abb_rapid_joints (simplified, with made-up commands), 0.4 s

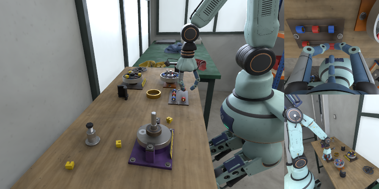R joints 5 -8 142 2 35 124, 249 -24 39, 1 1 -100, -66 -75 -1, 27, tips 0 -15 146, 14 8 146, -30 17 147. Torso joints 181. Base. Camera 432 759 388, 3 -90 -44, -100 -2 -3
MoveAbsJ [5.5,-8.3,141.9,2.4,35.4,123.8], v10, fine, tool0;
g_MoveTo 27.3;
Set_thumb [0.0,-14.9,146.3];
Set_index [13.7,8.2,146.1];
Set_middle [-29.6,16.8,146.6];
Set_torso [181.5];
Set_base [0.0,0.0,0.0];

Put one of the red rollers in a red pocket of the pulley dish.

MoveAbsJ [17.1,-11.1,134.2,4.9,46.9,126.1], v200, fine, tool0;
g_MoveTo 23.7;
Set_thumb [0.0,-13.1,146.1];
Set_index [12.2,5.7,144.7];
Set_middle [-30.0,17.6,146.7];
